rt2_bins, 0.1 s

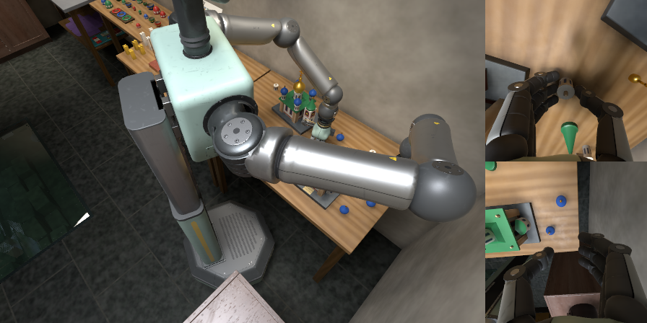R 524 -322 1032, 0 0 -100, 36 -93 0, 39, tips 0 -29 145, 23 27 147, 0 28 147, -23 28 146. L 532 55 833, 0 1 -100, 79 61 1, 24, tips 0 22 145, 23 -19 147, 0 -20 147, -23 -19 147. Base. Camera -33 -574 1865, 16 54 -82, 93 -36 -5

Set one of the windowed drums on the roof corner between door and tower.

0 128 128 128 128 128 128 175 128 128 128 128 128 128 128 128 128 128 128 128 128 128 127 128 128 128 206 128 128 128 128 130 128 128 129 128 128 130 128 128 128 128
